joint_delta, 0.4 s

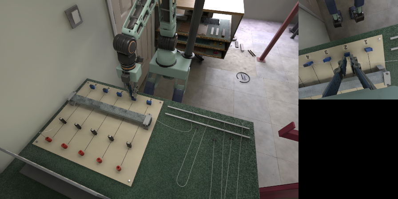R joints 1 10 -9 111 1 59 -11, 439 -66 67, 0 -1 -100, -2 100 -1, 15. Torso joints 236. Base. Camera 873 201 644, -58 -23 -78, -35 94 -2

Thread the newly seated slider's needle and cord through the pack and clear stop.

R413495552506493499642500 B500500500
